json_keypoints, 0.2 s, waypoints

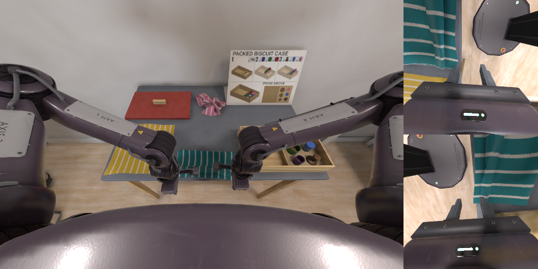R 284 -139 32, 0 0 -100, 100 -2 0, 44. L 269 111 31, 0 0 -100, -100 2 0, 44. Base. Head 0 56. Camera 126 0 622, 56 0 -83, 0 -100 0
{"right": {"points": [283.7, -138.4, 151.7, 251.8, -138.1, 31.7, 315.3, -139.6, 31.6]}, "left": {"points": [269.3, 111.4, 150.9, 237.0, 111.6, 31.0, 300.9, 110.5, 30.8]}, "base": [0.0, 0.0, 0.000], "head": [0.001, 0.978]}

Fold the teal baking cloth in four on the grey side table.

{"right": {"points": [286.6, -137.5, 154.1, 256.7, -137.3, 34.2, 316.2, -138.6, 34.1]}, "left": {"points": [272.2, 110.3, 153.4, 242.8, 110.5, 33.3, 302.7, 109.4, 33.6]}, "base": [0.2, 0.0, 0.000]}
